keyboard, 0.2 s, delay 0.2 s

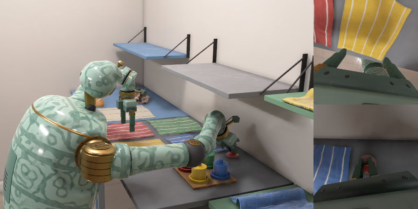R 338 597 1455, 50 76 41, 61 3 -79, 15. L -122 494 1485, 0 100 0, 39 0 -92, 110. Base. Camera 1408, 0 26 97, 100 -1 0

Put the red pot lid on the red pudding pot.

R> a3 r12 s2 x4
